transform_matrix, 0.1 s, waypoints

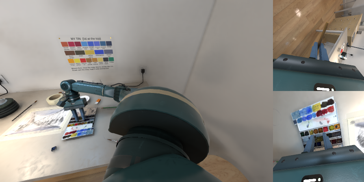R 488 -355 37, -22 26 -94, 89 44 -8, 28. L 396 395 147, 71 -2 -70, 64 -39 66, 8. Base. Head -74 33. Camera 53 -86 484, 23 -81 -55, -96 -27 0
right matrix: -0.396 0.892 -0.217 0.488 0.858 0.444 0.260 -0.355 0.328 -0.083 -0.941 0.037; gripper: 0.028
left matrix: 0.290 0.642 0.710 0.396 0.921 -0.389 -0.024 0.395 0.261 0.661 -0.704 0.147; gripper: 0.008
base: 0.000 0.000 0.000
head: -1.296 0.579

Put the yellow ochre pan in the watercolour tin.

right matrix: -0.396 0.892 -0.219 0.487 0.858 0.445 0.256 -0.353 0.326 -0.087 -0.941 0.033; gripper: 0.000
left matrix: 0.288 0.649 0.704 0.395 0.922 -0.386 -0.021 0.395 0.258 0.656 -0.710 0.147; gripper: 0.000
head: -1.291 0.579
